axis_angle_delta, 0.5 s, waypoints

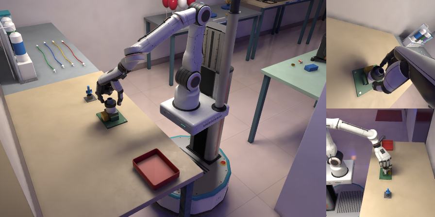R 511 -105 106, 1 1 -100, 60 -80 0, 43, tips 21 22 177, 21 111 178, 9 62 105, -14 57 93, -31 55 84. Base. Camera 1058 938 866, -54 -62 -57, -76 65 1

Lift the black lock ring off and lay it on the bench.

position: 0.1 0.1 0.0; rotation: 0.00 0.03 -1.00 51.4; gripper: 4.4; thumb: 0.0 0.0 0.0; middle: 0.0 0.0 0.0; ring: 0.0 0.0 0.0; little: 0.1 0.0 0.0
base: 0.0 0.0 0.0
